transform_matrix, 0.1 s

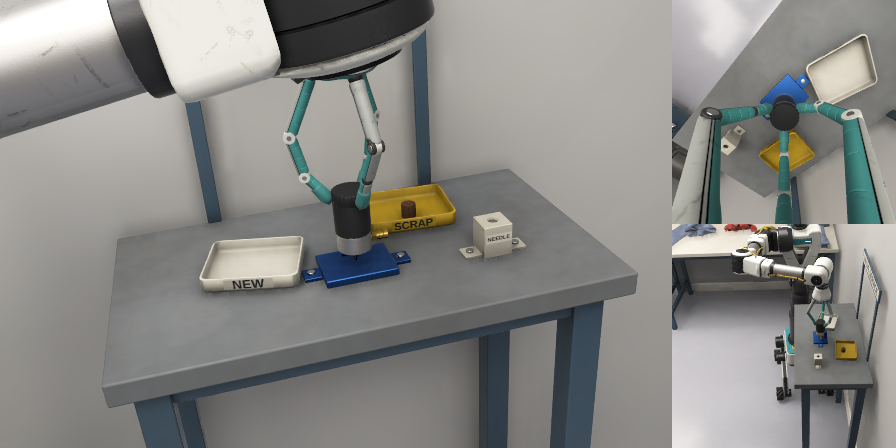R 526 44 952, 0 0 -100, -18 98 0, 37, tips 0 -24 198, 22 14 199, -21 13 199. Camera 304 -680 1294, 24 86 -45, 95 -31 -9
matrix: -0.983 -0.183 -0.005 0.526 -0.183 0.983 0.000 0.044 0.005 0.001 -1.000 0.952; gripper: 0.037; thumb: 0.000 -0.024 0.198; index: 0.022 0.014 0.199; middle: -0.021 0.013 0.199

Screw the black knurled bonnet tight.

matrix: -0.994 0.106 -0.006 0.524 0.106 0.994 0.002 0.044 0.006 0.001 -1.000 0.953; gripper: 0.024; thumb: 0.000 -0.021 0.197; index: 0.017 0.011 0.197; middle: -0.017 0.010 0.197
